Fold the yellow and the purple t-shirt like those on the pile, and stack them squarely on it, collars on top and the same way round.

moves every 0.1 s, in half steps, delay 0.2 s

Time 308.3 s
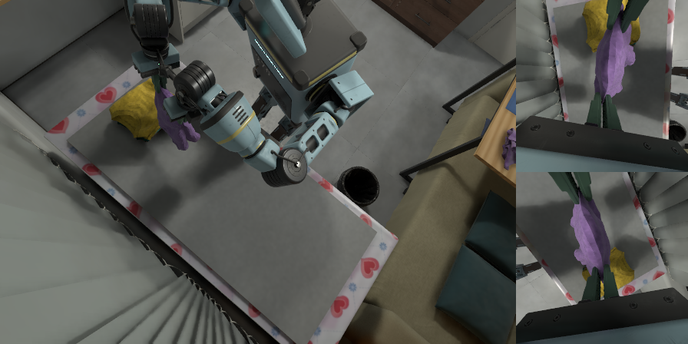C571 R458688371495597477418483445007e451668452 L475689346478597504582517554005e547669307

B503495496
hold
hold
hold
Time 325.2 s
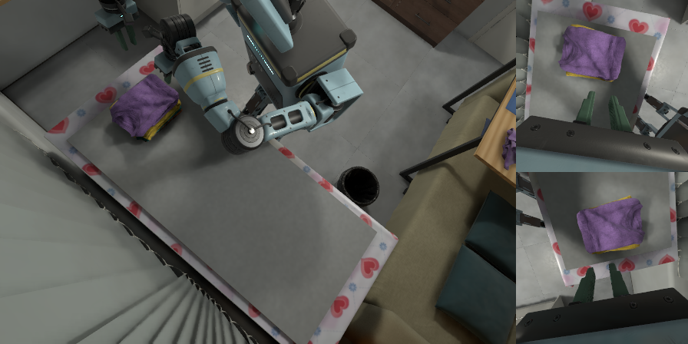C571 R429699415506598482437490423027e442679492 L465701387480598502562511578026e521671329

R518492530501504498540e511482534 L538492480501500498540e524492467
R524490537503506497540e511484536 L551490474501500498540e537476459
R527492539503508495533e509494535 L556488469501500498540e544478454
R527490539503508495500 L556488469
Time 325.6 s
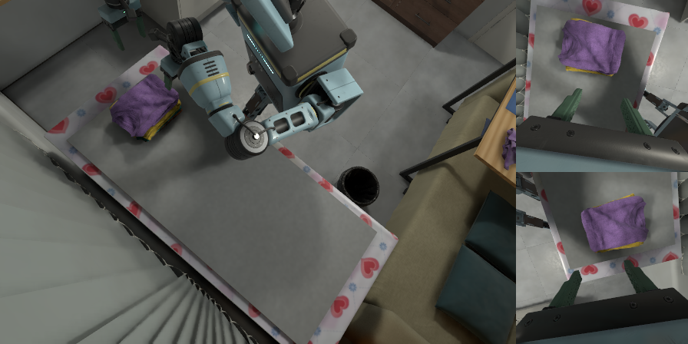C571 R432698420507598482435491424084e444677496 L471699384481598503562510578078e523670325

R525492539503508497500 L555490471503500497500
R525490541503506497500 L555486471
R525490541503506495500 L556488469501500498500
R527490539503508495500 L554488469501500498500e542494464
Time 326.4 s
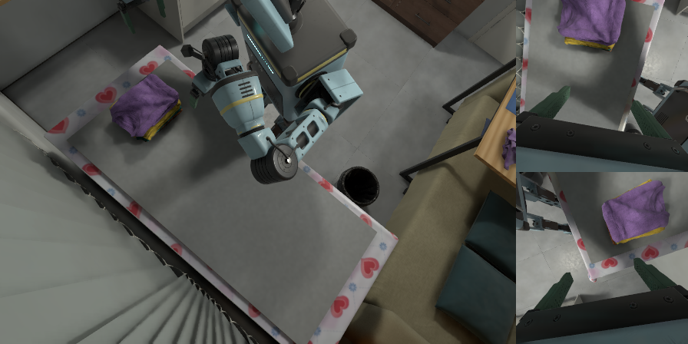C571 R443695436510598486427497432110e448677510 L495694371483598506562507578110e541666308

R507498511501502498500 L516498492
R501500504
hold
hold
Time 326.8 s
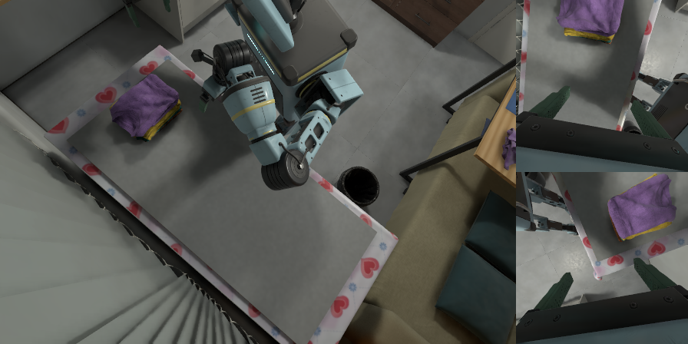C571 R446693441511598486425499434110e450677515 L500693368483598506563506578110e548664304

hold
hold
hold
hold
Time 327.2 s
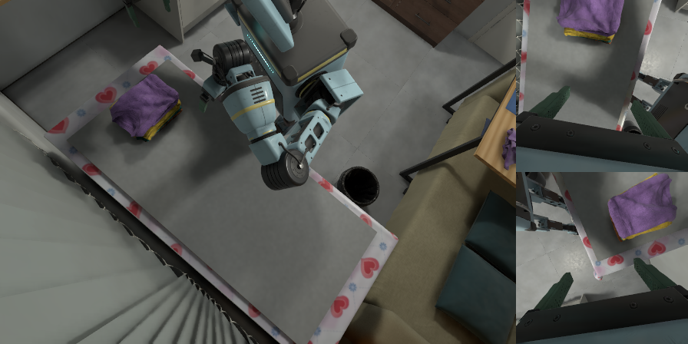C571 R446694441511598487425499434110e450677514 L500693368483598506562506578110e548664304

hold
hold
hold
hold
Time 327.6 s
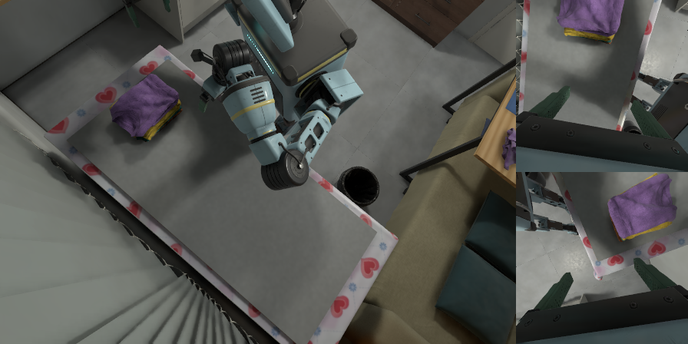C571 R446694441511598487425499434110e450677514 L500693368483598506562506578110e548664304

done
